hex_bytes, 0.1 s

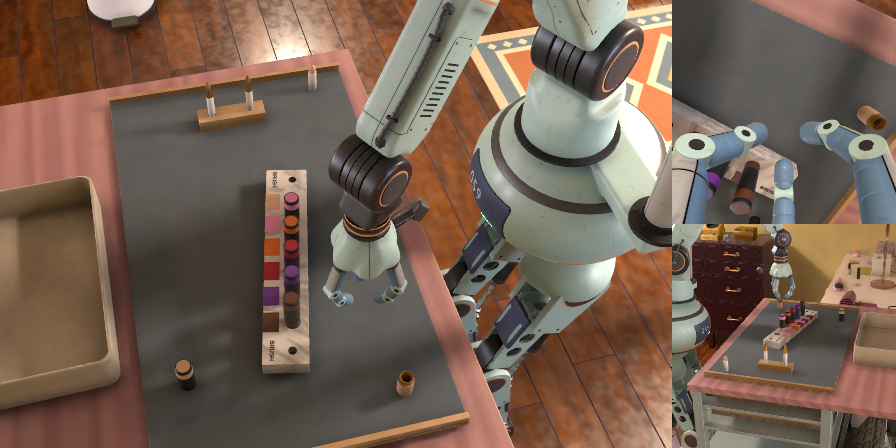R 53 961 626, 1 100 1, 9 1 -100, 34, tips 0 -25 146, 21 12 147, -22 12 146. Base. Camera 1073, 1 79 61, 100 -2 0

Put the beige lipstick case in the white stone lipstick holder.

8809108577FD7F181CC36800800800800800800800800800800800800
